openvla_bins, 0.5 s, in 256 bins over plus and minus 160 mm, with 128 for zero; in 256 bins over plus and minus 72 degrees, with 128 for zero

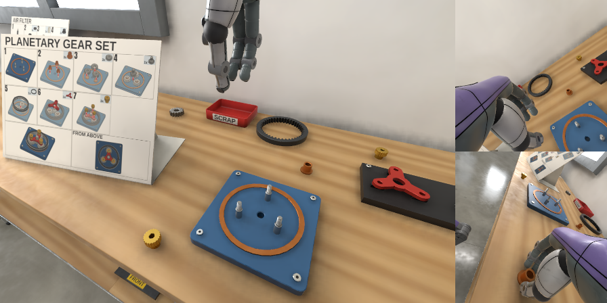R 312 249 194, 0 81 59, -69 -43 58, 22, tips 15 28 124, 24 66 125, 7 64 125, -10 41 66. L 5 -93 249, 0 80 59, -44 53 -72, 28, tips 15 -25 124, 24 -68 125, 6 -68 125, -10 -40 66. Base. Head 26 36. Camera 335, 0 -80 -59

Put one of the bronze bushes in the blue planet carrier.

128 129 128 128 128 128 34 128 128 128 128 123 128 128 125 128 128 128 128 128 128 128 128 128 128 74 128 128 128 128 128 128 128 128 128 128 128 128 128 128 128 128 128
